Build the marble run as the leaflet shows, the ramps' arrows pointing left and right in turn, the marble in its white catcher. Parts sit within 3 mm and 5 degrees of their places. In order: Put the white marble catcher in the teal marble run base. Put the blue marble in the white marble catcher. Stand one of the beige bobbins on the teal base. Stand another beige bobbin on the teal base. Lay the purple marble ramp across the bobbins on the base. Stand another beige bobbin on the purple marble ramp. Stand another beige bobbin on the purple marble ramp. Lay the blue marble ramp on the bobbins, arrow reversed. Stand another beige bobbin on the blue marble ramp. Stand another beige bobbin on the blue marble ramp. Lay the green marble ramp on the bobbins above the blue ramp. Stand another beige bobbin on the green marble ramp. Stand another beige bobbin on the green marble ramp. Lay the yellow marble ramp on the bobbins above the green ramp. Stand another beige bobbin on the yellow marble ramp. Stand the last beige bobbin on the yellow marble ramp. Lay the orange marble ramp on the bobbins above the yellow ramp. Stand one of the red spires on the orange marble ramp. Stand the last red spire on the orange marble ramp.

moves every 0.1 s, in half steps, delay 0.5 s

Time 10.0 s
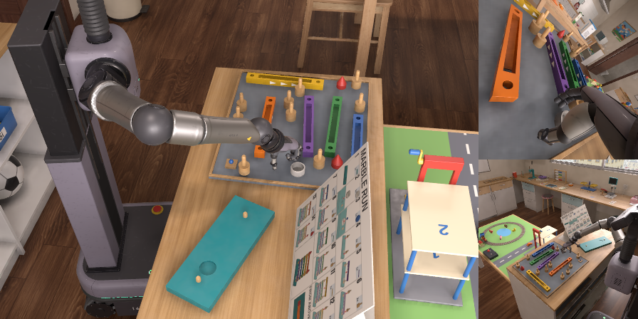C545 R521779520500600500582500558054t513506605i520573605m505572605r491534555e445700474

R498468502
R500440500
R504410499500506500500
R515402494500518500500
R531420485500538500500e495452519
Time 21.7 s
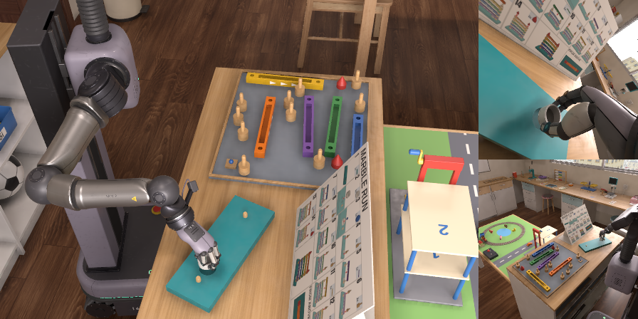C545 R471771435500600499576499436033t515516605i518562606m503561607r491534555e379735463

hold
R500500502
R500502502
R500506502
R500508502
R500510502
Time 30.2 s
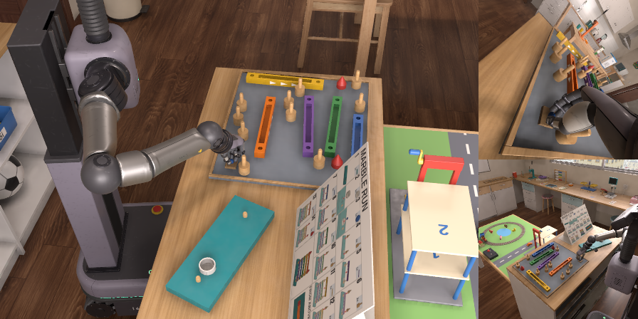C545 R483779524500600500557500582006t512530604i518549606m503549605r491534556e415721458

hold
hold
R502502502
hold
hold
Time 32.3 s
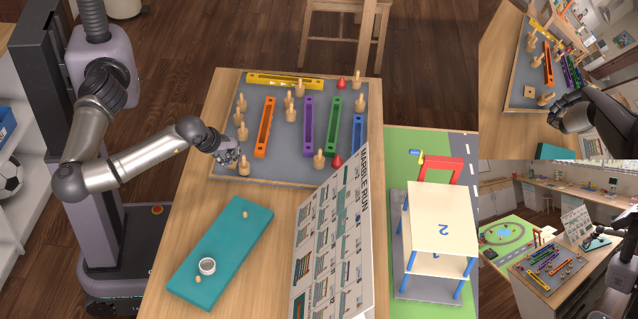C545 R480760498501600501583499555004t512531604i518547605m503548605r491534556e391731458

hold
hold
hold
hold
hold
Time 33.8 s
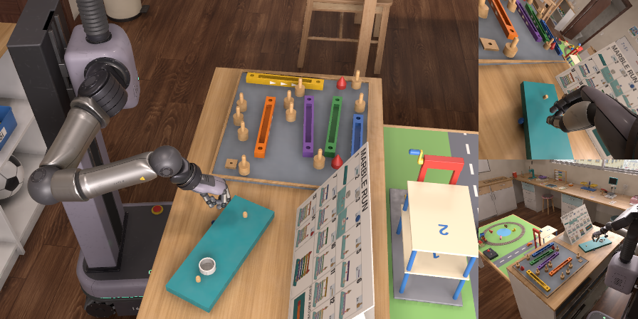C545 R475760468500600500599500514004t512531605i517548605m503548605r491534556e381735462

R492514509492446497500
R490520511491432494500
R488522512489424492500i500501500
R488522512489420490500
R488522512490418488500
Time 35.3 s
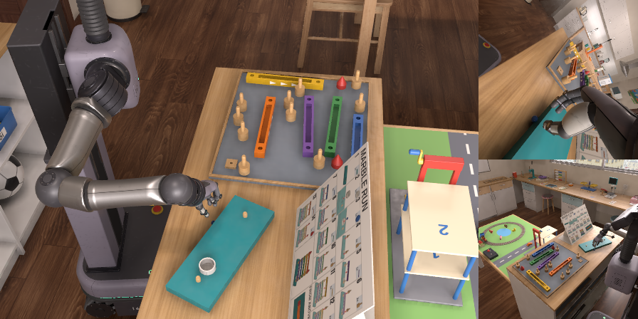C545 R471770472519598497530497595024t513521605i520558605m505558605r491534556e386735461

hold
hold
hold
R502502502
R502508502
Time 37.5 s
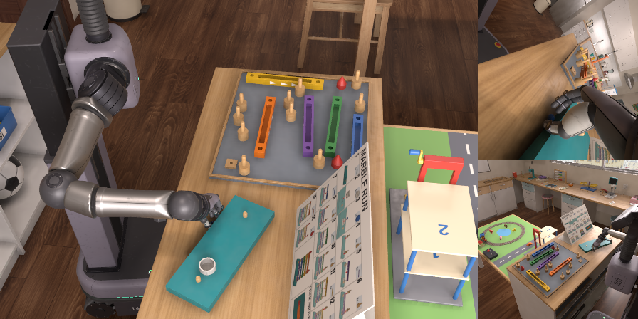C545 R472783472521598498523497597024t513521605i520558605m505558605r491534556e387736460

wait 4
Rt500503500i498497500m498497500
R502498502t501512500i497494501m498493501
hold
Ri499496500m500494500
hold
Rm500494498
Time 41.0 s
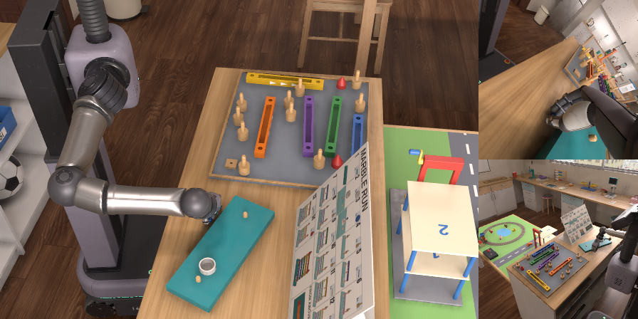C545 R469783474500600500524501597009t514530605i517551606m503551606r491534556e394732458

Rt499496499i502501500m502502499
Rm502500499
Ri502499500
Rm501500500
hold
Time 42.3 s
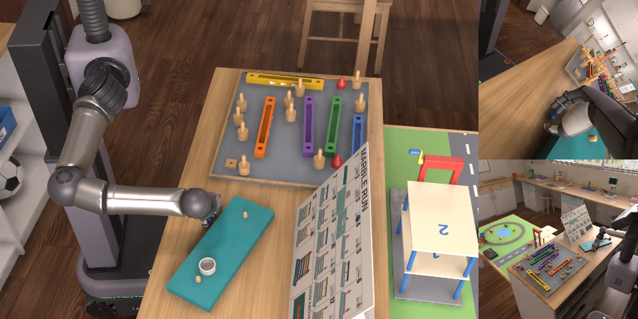C545 R469783474500600500524501597023t513521604i520557606m505557605r491534556e394732458

Rt500509500i498494500m498493501
hold
Ri498494500m499492500
Ri499495500
Rt500503500i499494499
Rt500505499i499492498m500496498
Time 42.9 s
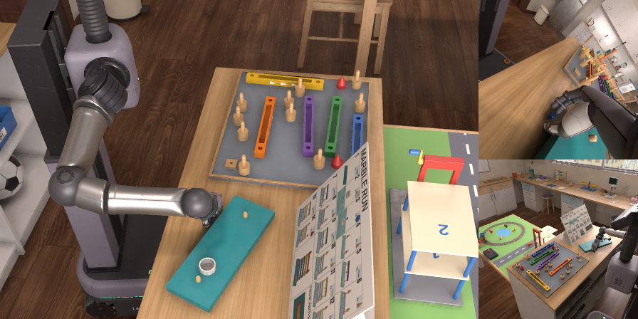C545 R470783474500600500524501597020t513523605i520556606m505556606r491534556e394731458

Rt500507499i499490497m500496498
Rt500510497i500490496m500495497
Rt501513496
Rt501515495
hold
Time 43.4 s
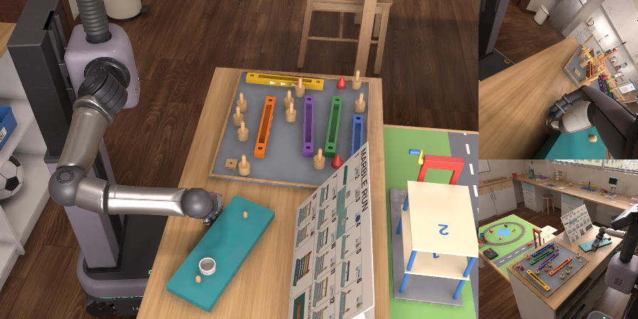C545 R470783474500600500524501597008t513528605i517549606m503549606r491534556e394731458

hold
R500484502
R500464502
R500436502
R502416500
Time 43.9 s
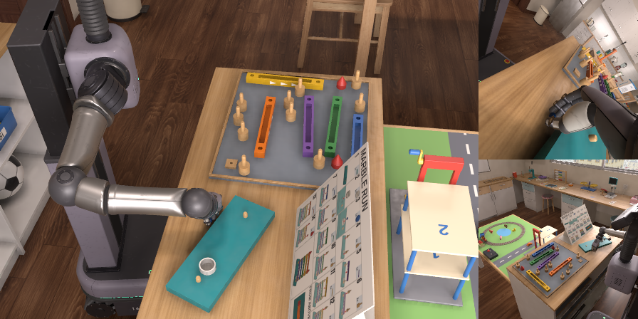C545 R470783474500600500524501597006t512529605i518547605m503547605r491534556e394731458

R501408494500506500500
R503412484502514500500
R501434466502530500500
R502456448500546500500
R501476427500562500500
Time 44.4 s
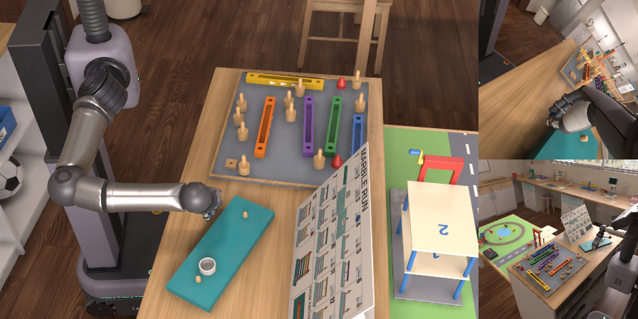C545 R470774474500600499524501597006t512529605i518547605m503548605r491534556e394731458

R504488413500574500500
R503496405500580500500
R503500403500580500500
R503500407498578500500
R504500413498574500500
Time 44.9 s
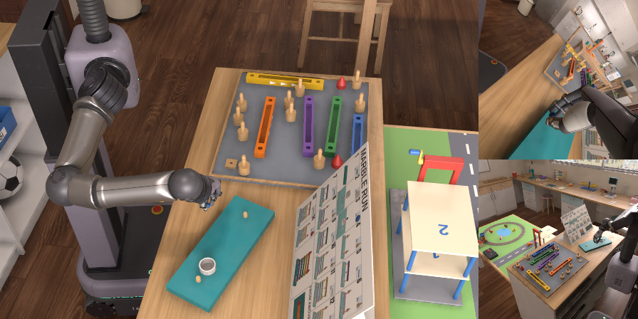C545 R470761466500600500547500588006t512529605i518547605m503548605r491534556e391732459

R503506428498564500500
R504514440500552500500
R501526456500540500500e491510505
R501538468500528500500
R501548482498516500500
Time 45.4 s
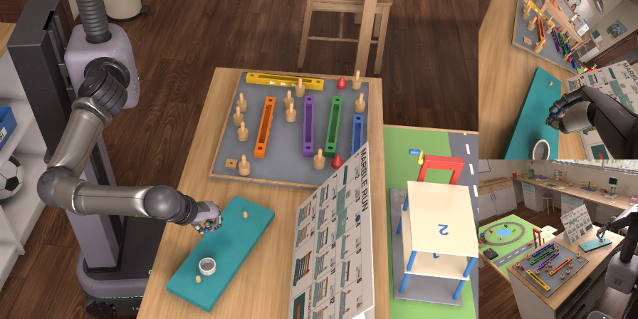C545 R471761445500600500588500547006t512529605i518547605m503548605r491534556e386734460

R501554492498508500500
R500544498
R502528502
R502512502
hold
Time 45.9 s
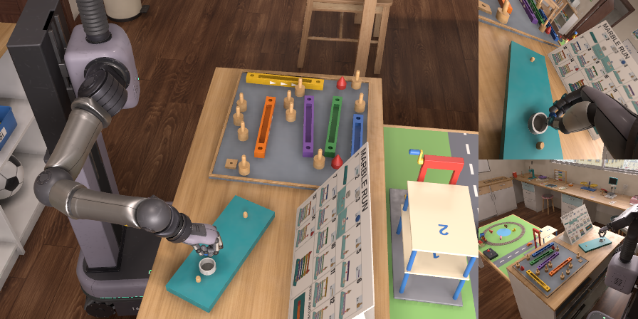C545 R471767435500600501598500520006t512529605i518547605m503548605r491534556e384735461

hold
hold
hold
hold
hold
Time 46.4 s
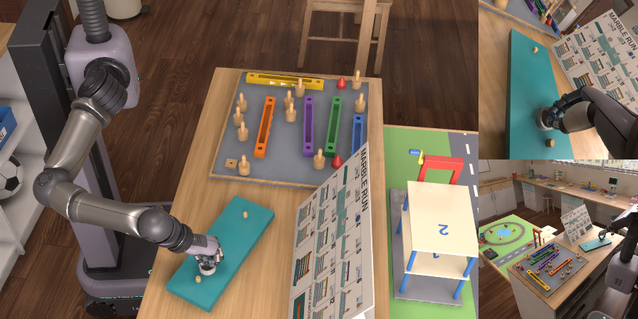C545 R471773435500600500598500518006t512529605i518547605m503548605r491534556e383736461

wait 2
R499498504t500501499i499500500m500500501
Rt501500500i500499500m500499500
R500498502t500499500i500501500m500501500
Rt500498500i500502500m500503499
Rt500497500i500504500m500504500
R502498502t500493500i500508500m500508500
Rt501486500i501515500m501516501
Rt501487499i501514500m501514500
Rm502509500
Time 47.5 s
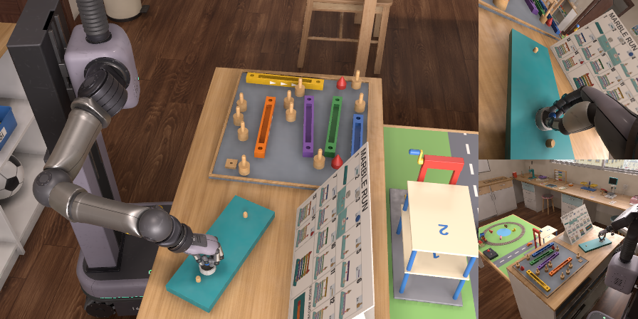C545 R471773435500600500598500519010t512526605i518549606m503549605r491534556e383736461

hold
Rt500499500
hold
hold
hold
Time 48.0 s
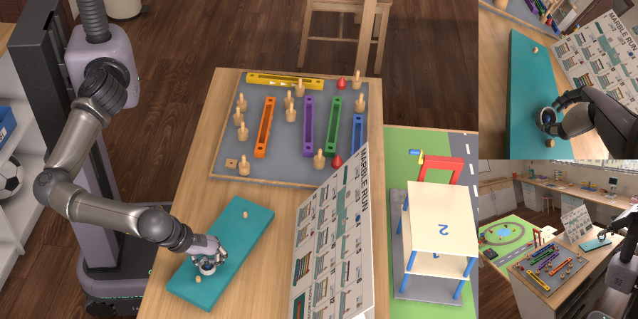C545 R471773435500600500598500519039t513513605i519564606m504565605r491534556e383736461

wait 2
R500490502
R500472502
R504452513
R509434532500498500500
R518436568500494500500
R528450606500490502500
R537468636500488502500e509498497
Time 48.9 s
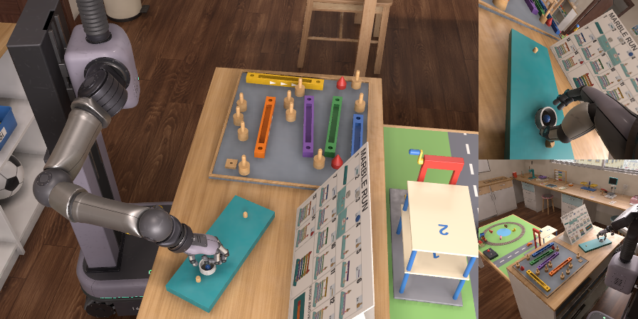C545 R471772435500600500598500519043t513511605i519567606m505567605r491534556e383736461

R541480652500486500500
R542486659500486500500
R542490659502486500500
R542492659502486500500
R542492659502484500500
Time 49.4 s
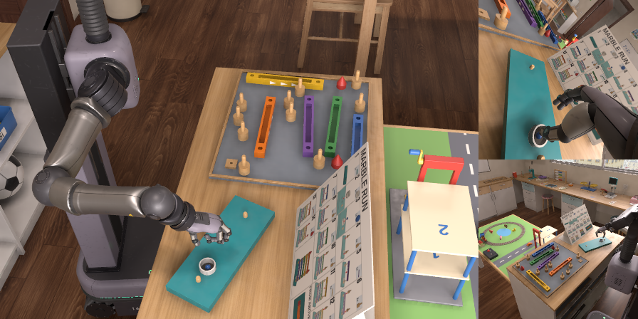C545 R475761447500600500598500522043t513511605i519567606m505567605r491534556e384734461

R540492658500484500500
R540492654500486498500
R536498641500488498500
R531504622502490498500
R524516593502492500500
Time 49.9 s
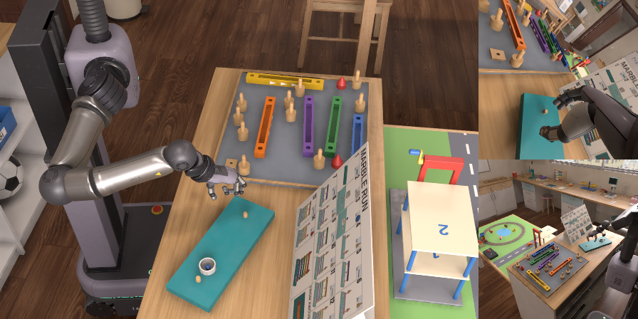C545 R483758481499600500595501532043t513511605i519567606m505567605r491534556e393729458

R516528563502494500500
R508532536
R503526517
R501516506
hold
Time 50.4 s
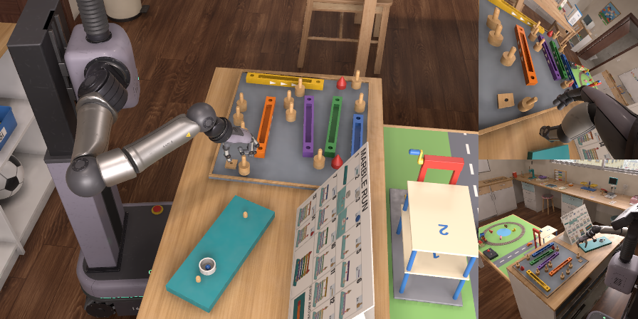C545 R491758511500600500591500541043t513511605i519567606m505567605r491534556e412720457

hold
hold
hold
hold
R498514500
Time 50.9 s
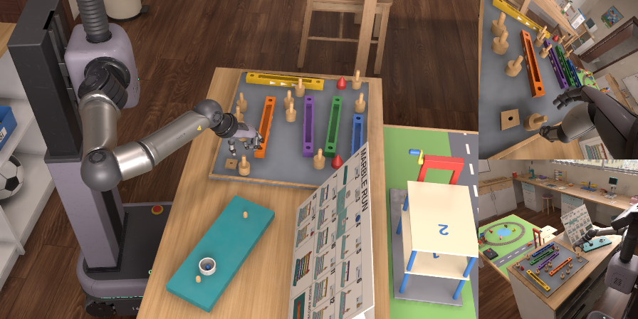C545 R493763517500600500590500543043t513511605i519567606m505567605r491534556e416719458

R498532500
R496554499
R498564500
R498558500
R500546502
R500526502
R500512502
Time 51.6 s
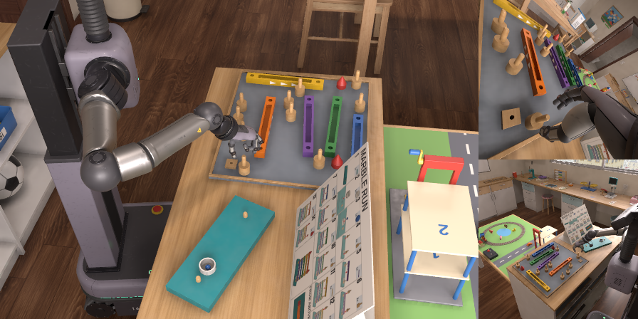C545 R493767517500600500590500543043t513511605i519567606m505567605r491534556e416719458

hold
hold
hold
Rt501512500i498491500m498492500
hold
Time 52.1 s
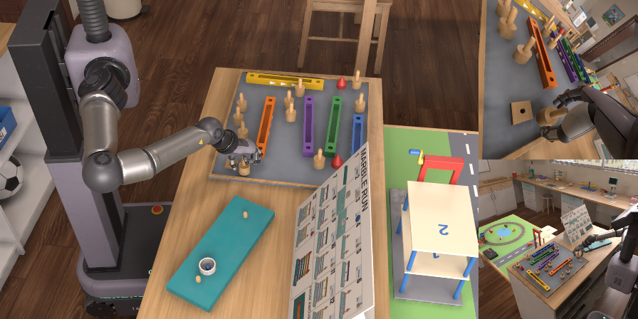C545 R493777517500600501590500543043t513511605i519567606m505567605r491534556e416720458

Ri499491500m499491500
Rt501505500i500494500
Rt501508499i500491499m500496500
Rt502512498m500495499
Rt502515496m500494498
Rt502517496m500493498
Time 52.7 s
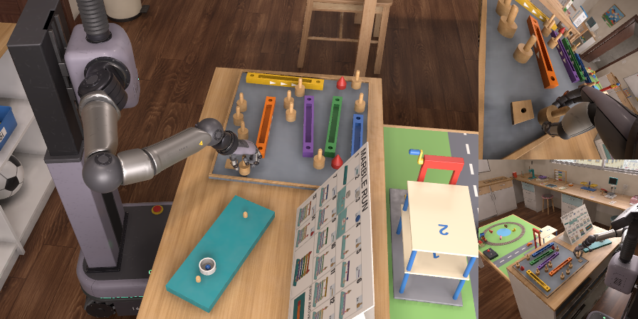C545 R493777517500600500590500543028t513519605i518560606m503559605r491534556e416720458

Rt501518495i499492498m500492497
Rt501519495
hold
hold
hold
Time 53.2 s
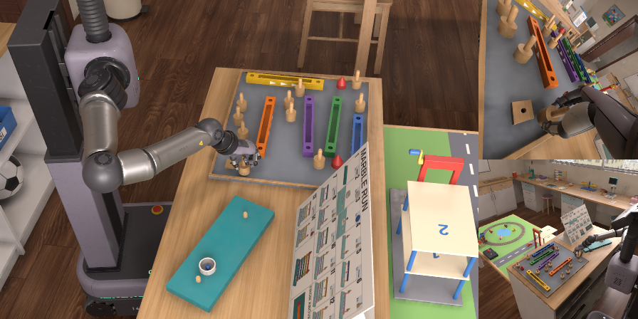C545 R493777517500600500590500543025t514520605i518559607m503556606r491534556e416720458

R500500502
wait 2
R500484502
R500464502
R500436502
R498416500
R495412491498502500500
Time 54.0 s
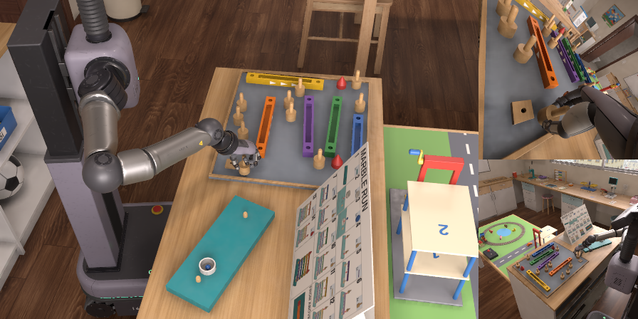C545 R493777517500600500590500543024t514521605i518559606m503556606r491534556e416720458

R492420474498506500500
R481440440500514500500
R471460404500524500500
R461478374500532500500
R458490360500536500500
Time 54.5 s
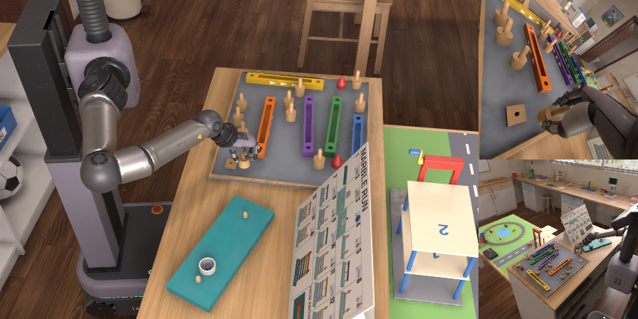C545 R493766516500600500590500543024t515521605i518560606m503556606r491534556e414719457

R455496351500538500500
R455500349500538502500
R455500349498538502500
R455500349498538502500
R455498349498540500500
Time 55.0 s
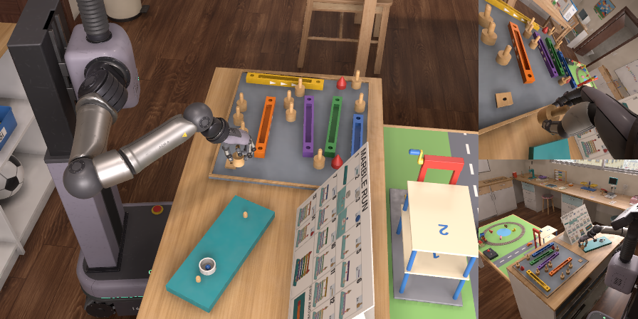C545 R487756499500600500596500529024t515521605i518560606m503556606r491534556e398728457

R455498349498540500500
R455500351498538500500
R458502358498536502500
R463508375500532502500
R468514396500528500500
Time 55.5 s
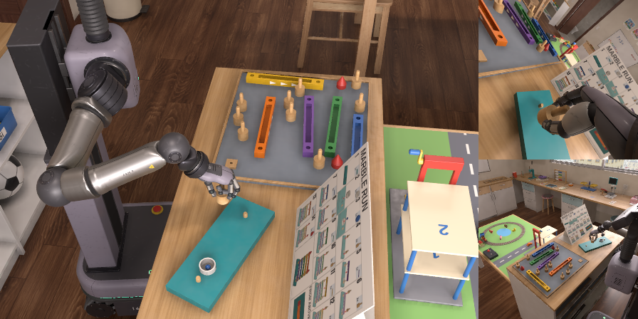C545 R478756465500600500600500501024t515521605i518560606m503556606r491534556e383736461

R478524424498520500500
R484532449498514500500
R492536472
R498536489
R500524498
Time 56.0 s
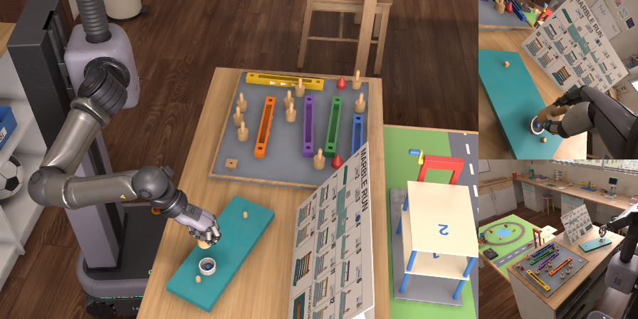C545 R469757435500600501597500474024t515521605i518560606m503556606r491534556e380736463

R502512502
hold
hold
hold
R500510502
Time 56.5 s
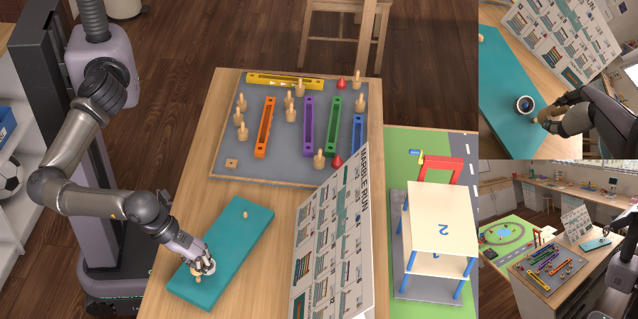C545 R466764425500600500594500466024t515521605i518560606m503556606r491534556e378737463

R499522504502500500500
R499526504
R500518502
R500510502
hold
R502500502
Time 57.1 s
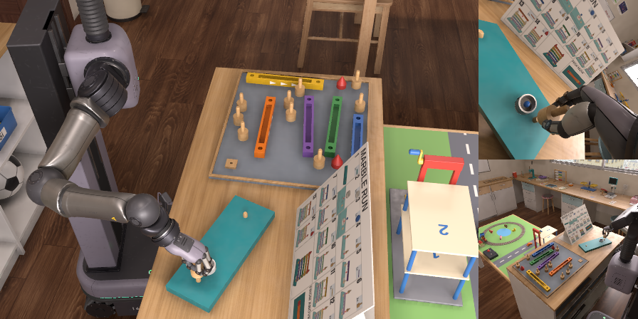C545 R466766425500600500594500466024t515521605i518560606m503556606r491534556e378737464

hold
hold
hold
hold
R502496502
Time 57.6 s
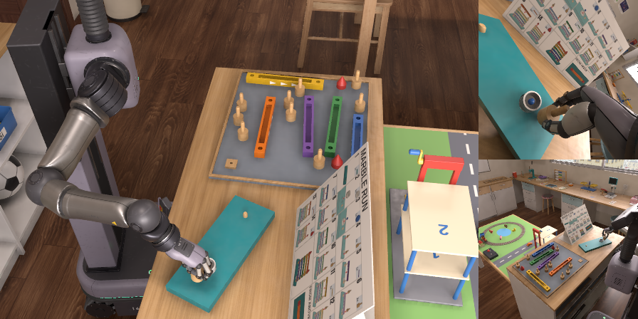C545 R466769425500600501594500466024t515521605i518560606m503556606r491534556e378738464

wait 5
R500500502
R500504502
R500510502
R500512502
R500514500
R500514500
R502514502
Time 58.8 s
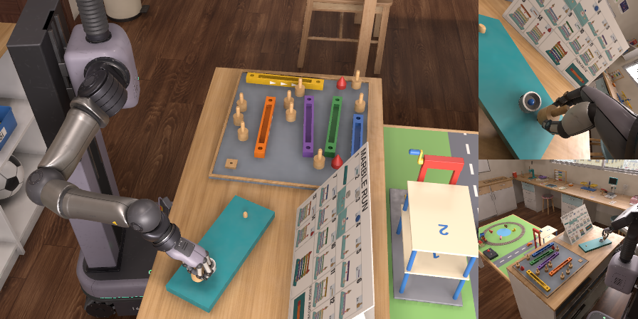C545 R466769425500600501594500466024t515521605i518560606m503556606r491534556e378738464

R502512502
R502510502
hold
hold
hold
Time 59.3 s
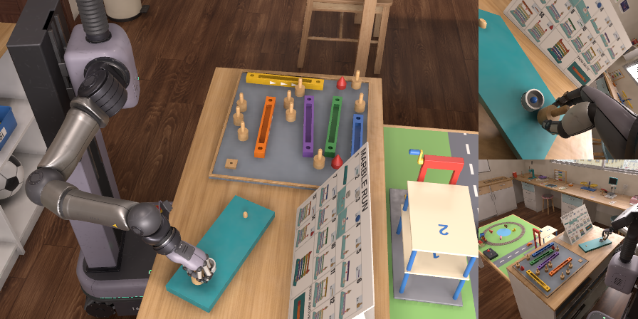C545 R466772425500600501594500466024t515521605i518560606m503556606r491534556e377738464

Rt499501500i500495499m501500500
Rt500501500i500499500m500500501
Rt500499500i500501500m500501500
R500502502t500499500i500503500m499502500
Rt500497500i499504500m499504500
R500496502t500494499i500507499m500507499
